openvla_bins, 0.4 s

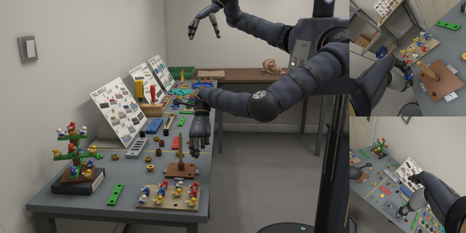R 131 -348 1287, 3 95 31, -100 5 -4, 96, tips 15 -12 123, 21 106 124, 4 106 125, -13 107 122, -28 104 102. L 78 133 1107, 3 95 31, 22 -30 93, 14, tips 15 -31 124, 24 -59 125, 6 -61 126, -10 -43 56, -22 -42 51. Base. Camera 1374, -3 -95 -31

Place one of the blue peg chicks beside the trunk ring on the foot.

128 128 128 128 128 128 255 128 128 128 128 128 128 128 128 128 128 128 128 128 128 128 118 144 182 128 116 125 1 128 128 128 128 128 128 128 128 128 128 128 128 128 128 128 128 128 128
